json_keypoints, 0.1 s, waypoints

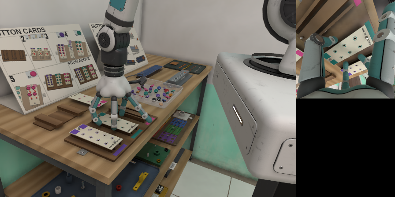R 429 -188 38, -1 0 -100, 32 95 0, 77, tips 0 -46 146, 110 -36 132, 27 38 146, -27 38 147, -111 -36 131. Base. Camera 264 410 393, 9 -91 -41, -99 -13 8
{"arm": {"points": [431.1, -188.3, 158.0, 413.7, -234.0, 38.2, 444.9, -142.3, 37.9], "thumb": [0.0, -46.2, 146.3], "index": [110.0, -35.6, 131.9], "middle": [27.1, 37.7, 146.3], "ring": [-27.1, 38.0, 147.0], "little": [-111.3, -36.1, 130.7]}, "base": [0.0, 0.0, 0.000]}

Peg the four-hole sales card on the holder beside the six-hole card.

{"arm": {"points": [430.5, -187.9, 175.4, 412.5, -233.9, 55.5, 444.8, -141.4, 55.2], "thumb": [0.0, -47.1, 147.2], "index": [113.6, -36.4, 128.2], "middle": [27.3, 38.3, 147.1], "ring": [-27.1, 38.3, 147.1], "little": [-113.0, -36.4, 128.9]}, "base": [0.3, 0.4, 0.000]}
